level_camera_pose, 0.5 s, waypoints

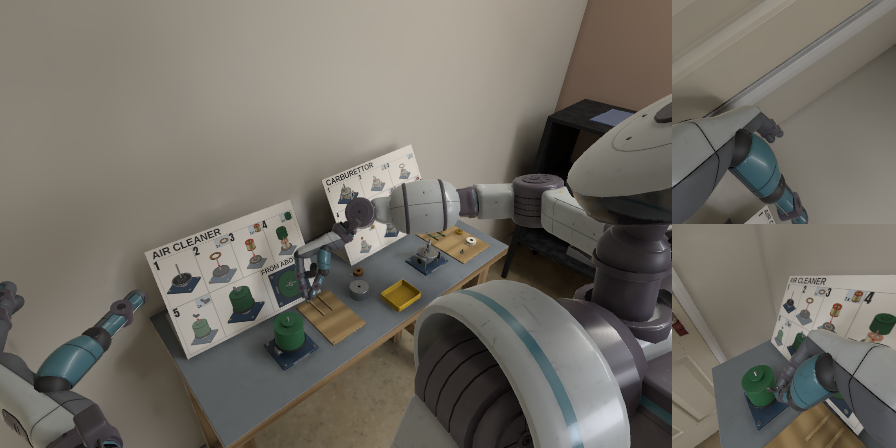R -82 780 794, -11 77 -63, -98 0 18, 0, tips 21 49 153, 25 67 155, 9 55 79. L -315 351 344, -6 -6 100, 99 11 6, 119, tips 21 14 152, 30 -130 154, 6 -130 154. Base. Camera 914, -1 58 82, 100 1 0
R480695448489577437402500518000t500500500i500500500m500500500 L421588336494494600599511506119t500500500i500500500m500500500 B500500500

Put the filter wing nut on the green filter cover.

R467689441501577436400500498000t501511496i502488496 L421588336495494600599511506119
